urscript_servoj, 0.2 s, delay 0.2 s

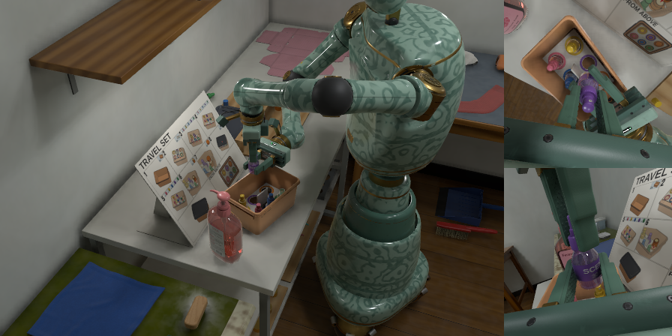R joints 50 12 -84 95 -38 -43 -75, 496 145 941, 72 69 0, 69 -72 -2, 31. L joints 121 27 -123 98 -93 80 -153, 492 140 985, -2 1 -100, -18 -98 0, 22. Torso joints 320. Base. Camera 646 1317 1898, -10 -77 -63, -99 14 -2
servoj([0.8714, 0.2119, -1.4697, 1.6511, -0.6616, -0.7494, -1.3110]) # right
rq_move(184) # right
servoj([2.1080, 0.4672, -2.1441, 1.7046, -1.6209, 1.3957, -2.6647]) # left
rq_move(203) # left
set_torso([0.320])
set_base([0.000, 0.000, 0.0000])

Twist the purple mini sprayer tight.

servoj([0.8837, 0.2138, -1.4776, 1.6478, -0.6580, -0.7329, -1.3170]) # right
rq_move(207) # right
servoj([2.1083, 0.4661, -2.1423, 1.7041, -1.6193, 1.3952, -2.6773]) # left
rq_move(255) # left
